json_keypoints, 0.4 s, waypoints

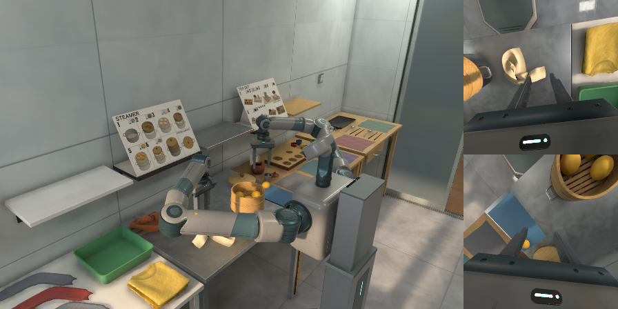R 568 -256 234, -1 1 -100, 68 73 0, 70. L 500 278 198, -1 0 -100, -4 100 0, 50. Base. Camera -549 1257 1126, 61 -68 -40, -74 -67 1
{"right": {"points": [568.3, -257.0, 354.4, 536.8, -288.8, 234.3, 598.4, -222.8, 234.6]}, "left": {"points": [500.7, 277.7, 317.9, 498.6, 312.5, 197.9, 501.7, 242.8, 197.9]}, "base": [0.0, 0.0, 0.000]}

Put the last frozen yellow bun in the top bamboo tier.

{"right": {"points": [605.6, -342.3, 314.4, 574.8, -375.9, 194.6, 636.1, -309.6, 194.3]}, "left": {"points": [500.4, 277.8, 317.5, 498.3, 312.7, 197.5, 502.0, 243.0, 197.5]}, "base": [0.0, 0.2, -0.001]}
